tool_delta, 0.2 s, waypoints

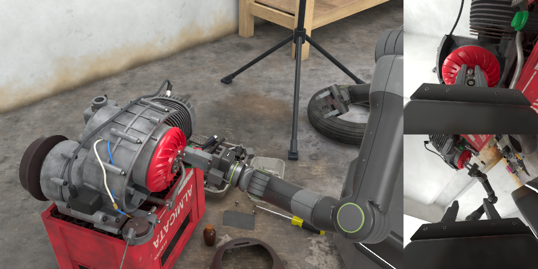R 391 802 1279, -63 -23 -74, 38 74 -56, 58. L -66 709 911, -90 -19 40, -16 98 11, 19. Camera 1117, -2 58 82, 100 4 0

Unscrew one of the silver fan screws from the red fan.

R500500500 L500503500500500552489
